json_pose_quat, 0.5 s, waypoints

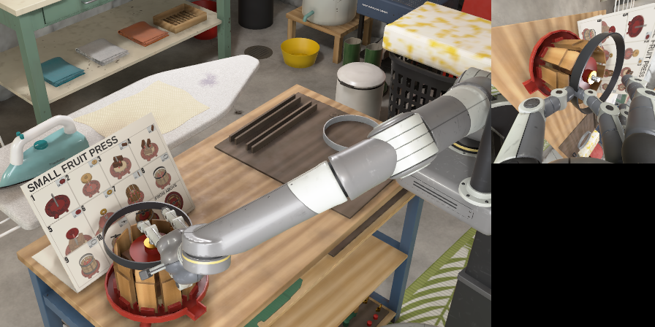R 353 660 208, 67 -15 -73, 71 -16 69, 0, tips 0 -9 174, 30 95 176, 0 10 180, -30 105 172. Base. Camera -522 1233 1266, 59 -53 -61, -67 -74 0
{"arm": {"position": [0.353, 0.660, 0.208], "rotation": [0.289, 0.726, 0.580, 0.230], "gripper": 0.000, "thumb": [0.000, -0.009, 0.174], "index": [0.030, 0.095, 0.176], "middle": [0.000, 0.010, 0.180], "ring": [-0.030, 0.105, 0.172]}, "base": [0.000, 0.000, 0.000]}

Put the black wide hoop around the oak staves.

{"arm": {"position": [0.354, 0.660, 0.206], "rotation": [0.288, 0.732, 0.576, 0.222], "thumb": [0.000, 0.009, 0.166], "middle": [0.000, -0.037, 0.144]}}
